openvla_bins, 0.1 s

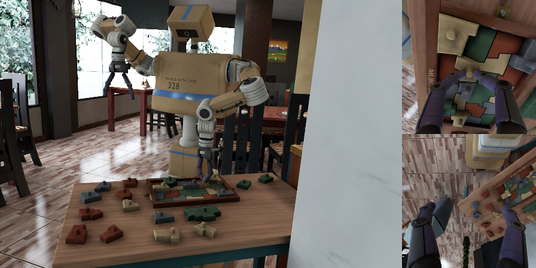R -363 -172 1368, -5 97 24, 91 14 -39, 126, tips 0 -74 146, 0 74 147. L 13 191 1335, -5 97 23, 53 22 -82, 11, tips 0 15 146, 0 -12 147. Base. Camera 1261, 5 -97 -23

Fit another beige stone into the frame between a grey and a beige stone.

128 128 128 128 128 128 255 128 128 128 128 128 128 128 122 127 128 128 128 39 128 132 128 128 124 128 128 128 128
